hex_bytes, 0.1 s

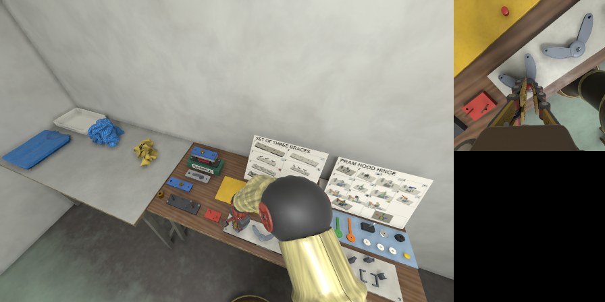R 60 919 319, 0 100 1, 57 0 -82, 11. Base. Camera 975, 0 73 68, 100 0 0

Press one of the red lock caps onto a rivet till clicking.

80480280D800800800FFF800800800
